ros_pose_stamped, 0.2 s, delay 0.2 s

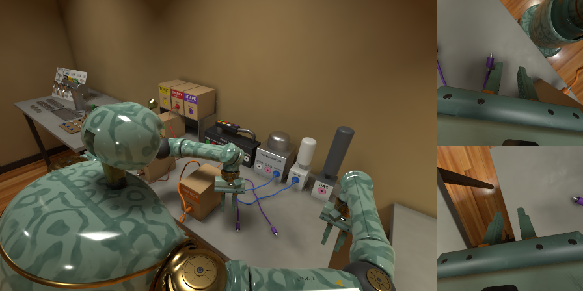R 525 -425 133, -27 -1 -96, 6 100 -2, 27. L 457 -77 109, -28 -19 -94, -57 82 1, 28. Base. Camera -42 -374 732, 70 50 -51, 60 -80 4
right_pose: {position: {x: 0.5248, y: -0.4246, z: 0.1326}, orientation: {x: -0.030, y: -0.990, z: 0.007, w: 0.138}}
right_gripper: {position: 0.0275}
left_pose: {position: {x: 0.4571, y: -0.0771, z: 0.1089}, orientation: {x: 0.297, y: -0.939, z: 0.049, w: 0.167}}
left_gripper: {position: 0.0276}
base: {forward: 0.0000, left: 0.0000, turn_left: 0.000}

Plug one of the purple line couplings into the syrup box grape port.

right_pose: {position: {x: 0.5253, y: -0.4246, z: 0.1321}, orientation: {x: -0.030, y: -0.990, z: 0.007, w: 0.138}}
left_pose: {position: {x: 0.4575, y: -0.0771, z: 0.1085}, orientation: {x: 0.297, y: -0.939, z: 0.049, w: 0.167}}
base: {forward: 0.0321, left: -0.0151, turn_left: 0.002}
